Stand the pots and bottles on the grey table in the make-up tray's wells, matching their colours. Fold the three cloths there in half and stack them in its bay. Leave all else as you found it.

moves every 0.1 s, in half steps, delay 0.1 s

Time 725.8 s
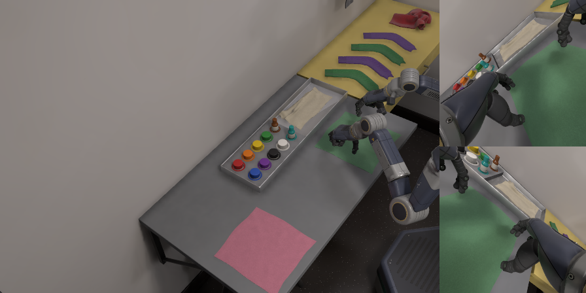C547 R621842597497600496416500555070t515504624i524589626m506589625r490540566l479539560e715825575 L589842558504600504569500427069t515495624i524411625m506411625r490460566l479461559e623825469

L505506497
R502502500 L501502498
hold
hold
hold
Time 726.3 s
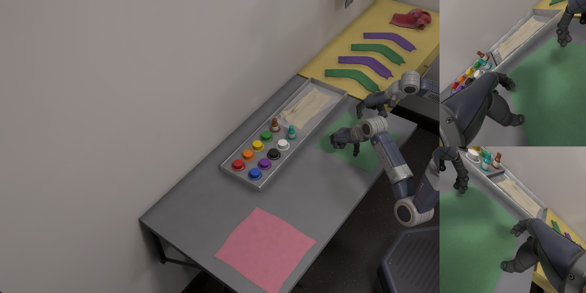C547 R622844596497600496416500555070t515504624i524589626m506589625r490540566l479539560e716825573 L590844557504600503569500427069t515495624i524411625m506411625r490460566l479461559e625826468

R501506498 L501506498
R502514500 L501512498
R502518500 L502518500
R501518498 L502520500
R501516498 L502516500
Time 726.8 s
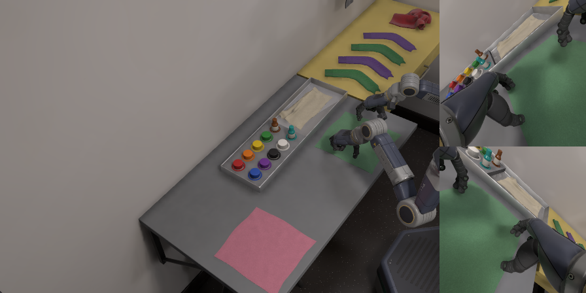C547 R622847596497600496416500555070t515504624i524589626m506589625r490540566l479539560e717826571 L590847557504600503569500427069t515495624i524411625m506411625r490460566l479461559e627827467

R501514498 L501512498
R502512500 L501512498
R502508500 L502510500
R502506500 L500506500
R502506500 L501506498
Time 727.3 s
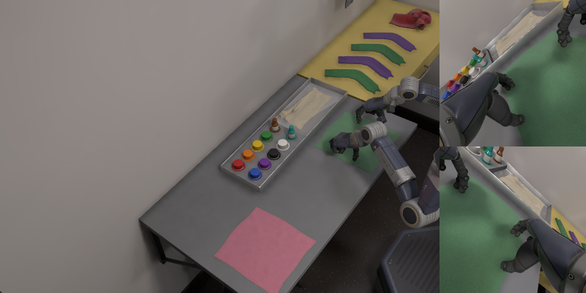C547 R622851596497600496416500555070t515504624i524589626m506589625r490540566l479539560e718827569 L590851557504600504569500427069t515495624i524411625m506411625r490460566l479461559e630827467

L501506498
hold
hold
Rt500508500i500492500m500492501 Lt500491500i500508500m500508500
Rt500512500i500489500m500488501 Lt500488500i500512500m500512500
Rt500512500i500489500 Lt500488500i500511500
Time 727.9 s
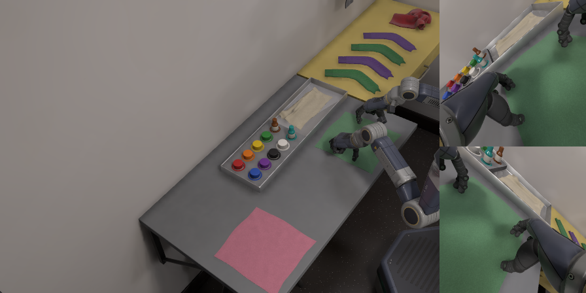C547 R622851596497600496416499555065t515507624i524585626m507588625r490540566l479539560e718827568 L590851557503600504569501427064t515493624i524415626m507412625r490460566l479461559e631827467

Rt500510500i500495500m499501500 Lt500499500i500499500m500501500
R503506495t500503500i500495500 Lt501489499i500504499m499506499r500500498l500500499
Rt500502500 Lt502478496i499509498m499512498r500500497l500500497
Rt501499500i500499500m500499500 Lt502471494i499515498m499516497
Rt501509499i499495499m500493499r500500499l500500499 Lt502474493i499513498m500516497r500500497
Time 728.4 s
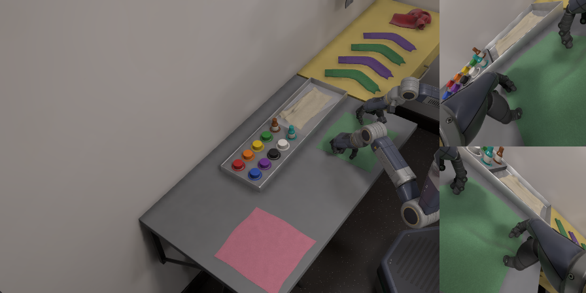C547 R622851596497600496416499555049t514517624i524575626m506587625r490540566l479539560e718827568 L590851557504600504569500427036t516475623i523427624m506421624r490460564l479460558e630827467

Rt502520496i499490498m500487498r500500497l501500497 Lt501486496i499510499m500513498r500500497l501499498
Rt503529493i499486497m499484498 Lt500499501i500505500m500507500l501499498
Rt503527492i499488497m499486497r500500497 Lt499506504m500502502r500500497l501499498
Rt501511497i500493499m500490499r500500497l501500497 Lt498524506i501488502m500490503r500499504l500502503
Rt499497502i500498501m500496500 Li501486502m500490503
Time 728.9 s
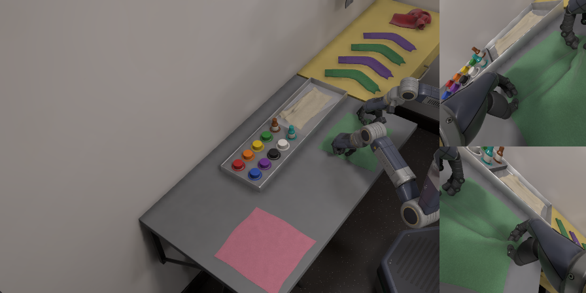C547 R622851596497600496416500555008t517544618i522560622m506572623r490540563l479539557e718827568 L590851557504600504569500427010t516461621i523436624m506435623r490460560l479460555e630827467

Rt498490505i501501502m500500502r500500497 Li501484502m500488503
Rt499491504r500500497l500500498 Lt499511501i501488501m500491502r500500502l500500502
R500500500t499494503 L500500500t500508501i501491500m500492502
Rt500498501i500499500m500499500r500501498l500501499 Lt500507501i501494500m500492502
Li501500500
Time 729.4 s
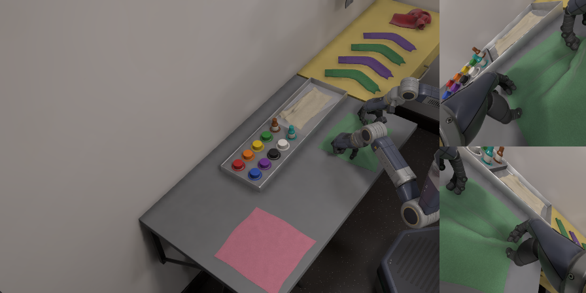C547 R622851596497600496416500555016t516535623i523561624m506570624r490540559l479539553e718827569 L590851557504600504569500427044t515482624i524419626m506426625r490460566l479461559e630827467

Rt500501500m500499501r499502500 Li500506500
Ri500499500r499502500l500501500 Li499507500
Lt500504500i499502500m500491502
Rt500506498i500496499m500496499 L500500500
Rt501513496i499493498m500493498 L500496500m500490501
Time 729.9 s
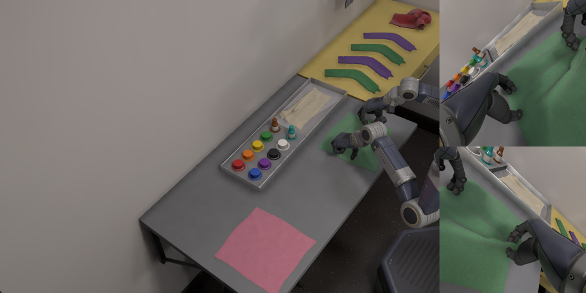C547 R622851596497600496416500555014t516535623i523559624m506570624r490542558l479541553e718827569 L590851557504600504569500427045t515485625i524424626m506425625r490460566l479461559e630827467

R502504500t502520492i498490497m500489497r500500499l500500499 L500494500t500509499i500491500m500481500
Rt502517493i498491497m500490497r500501498l500501499 L501494498t500509500i500488500m500479499
Rt502516493i499490497m500491498l500501498 L503494497502500501500m500484498
L506496499m500500499
Rt502517492i498489496m499494498 L508498498500500502500m500508500
